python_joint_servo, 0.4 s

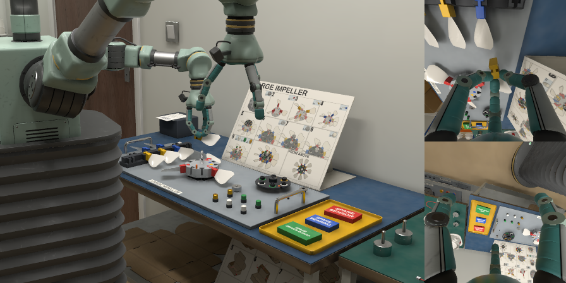R joints -17 132 25 111 -79 93 95, 389 -347 342, 0 0 -100, 0 100 0, 142, tips 0 -82 147, 71 41 147, -71 41 147. L joints 87 39 -91 74 -117 98 52, 599 262 111, 2 -10 -99, 68 73 -6, 6, tips 0 16 147, 9 -7 145, -5 -4 143. Torso joints 356. Base. Camera -177 -1342 584, 43 86 -27, 89 -45 0
right.servo_j([-0.290, 2.312, 0.431, 1.943, -1.379, 1.631, 1.656])
right.gripper.move(0.142)
right.move_thumb(0.000, -0.082, 0.147)
right.move_index(0.071, 0.041, 0.147)
right.move_middle(-0.071, 0.041, 0.147)
left.servo_j([1.527, 0.673, -1.595, 1.284, -2.048, 1.718, 0.900])
left.gripper.move(0.006)
left.move_thumb(0.000, 0.016, 0.147)
left.move_index(0.009, -0.007, 0.145)
left.move_middle(-0.005, -0.004, 0.143)
torso.move(0.356)
base.move(0.000, 0.000, 0.000)

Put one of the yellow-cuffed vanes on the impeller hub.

right.servo_j([-0.288, 2.312, 0.431, 1.942, -1.379, 1.632, 1.655])
left.servo_j([1.428, 0.539, -1.442, 1.461, -2.184, 1.665, 1.581])
left.gripper.move(0.000)
left.move_thumb(0.001, -0.002, 0.137)
left.move_index(-0.003, 0.011, 0.133)
left.move_middle(-0.007, 0.000, 0.144)
